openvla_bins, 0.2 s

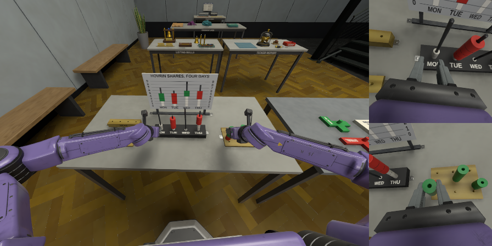R 246 39 640, -6 -3 100, 100 -7 6, 31. L -162 34 697, 9 -6 99, 99 9 -9, 34. Base. Head -4 46. Camera 609, 0 -69 -72

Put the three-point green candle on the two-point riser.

92 121 124 128 124 123 54 95 134 118 128 124 124 93 128 128 128 128 128
